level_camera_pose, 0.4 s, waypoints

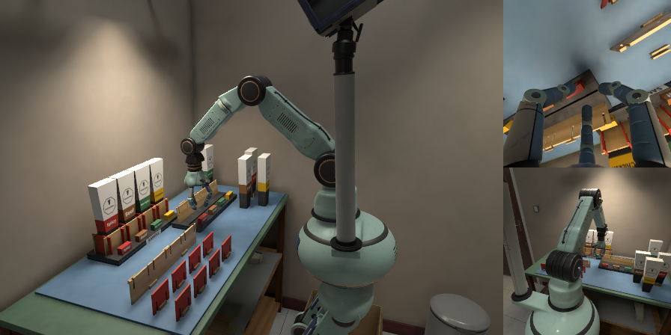R -215 556 1295, 6 100 -2, -99 5 -15, 40, tips 0 -28 147, 24 14 146, -24 14 147. Base. Camera 693, 0 29 96, 100 -1 0
R446639574506600498401505485040t500500500i500500500m500500500 B500500500

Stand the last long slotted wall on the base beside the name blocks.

R439640538503600499409502458040m500501499
